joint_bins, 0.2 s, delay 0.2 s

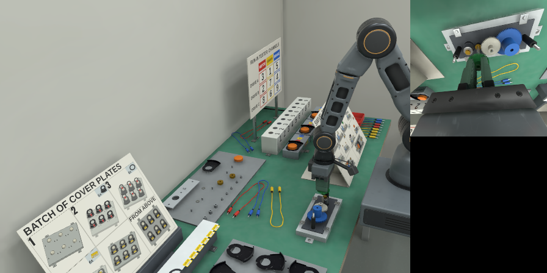R joints -13 21 143 -2 15 14, 324 60 119, 0 -1 -100, 0 100 -1, 13. Torso joints 580. Base. Camera 51 1154 878, 50 -75 -44, -85 -51 -11

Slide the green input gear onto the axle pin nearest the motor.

129 136 127 127 121 128 16 128 128 128 128
